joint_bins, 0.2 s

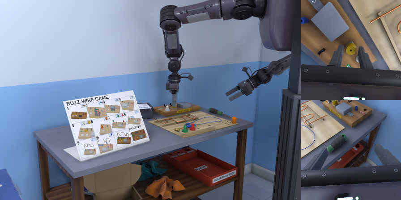R joints 64 11 -113 71 -6 14 60, 447 186 88, 1 84 -54, 100 -1 0, 110. L joints 55 77 -88 84 -56 -4 3, 383 492 56, 0 -1 -100, -100 4 0, 34. Torso joints 740. Base. Camera -1231 496 459, 97 8 -23, 8 -100 0

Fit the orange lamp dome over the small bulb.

128 128 128 128 128 128 128 255 130 137 132 148 121 123 143 79 128 128 128 128
